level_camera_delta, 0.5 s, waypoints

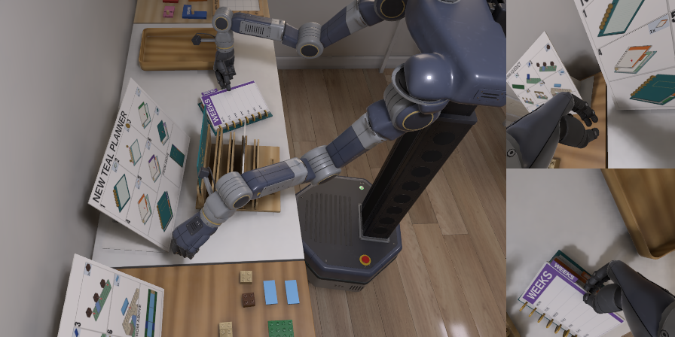R -48 1017 1059, 33 63 -70, -34 77 54, 0, tips 16 41 124, 23 56 125, 7 54 126, -10 42 56, -22 42 51. L -126 979 428, -5 100 -3, 86 6 50, 8, tips 15 -36 125, 23 -58 126, 6 -58 125, -10 -40 66, -22 -39 59. Base. Camera 1075, 4 82 57, 100 -4 0

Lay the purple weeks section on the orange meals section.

R499518502508500505500t502521491i498489496m499489494r500501500l500500500 L500500500500500500499t499501500i500499500r500500500l500500500
